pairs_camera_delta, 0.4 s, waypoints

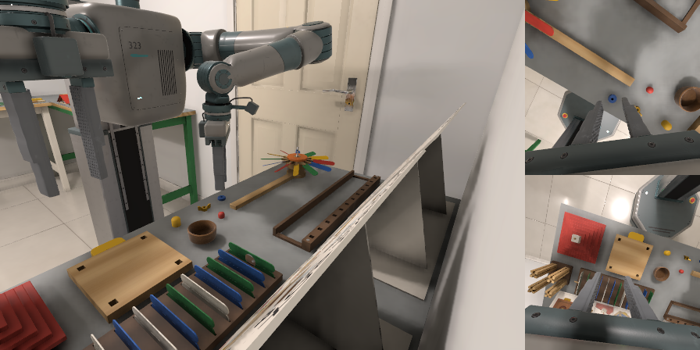R -239 2 353, -1 92 39, 49 -33 81, 50. L -110 17 734, -2 92 39, 3 39 -92, 41. Base. Camera 356, 2 -92 -39

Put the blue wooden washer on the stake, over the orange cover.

R: position x=+0 y=+1 z=+0 rotation rx=+0.0 ry=+0.0 rz=+0.0 | L: position x=-1 y=+37 z=+16 rotation rx=-0.2 ry=+0.1 rz=-0.1 | base forward=+0 left=+0 turn_left=+0.0
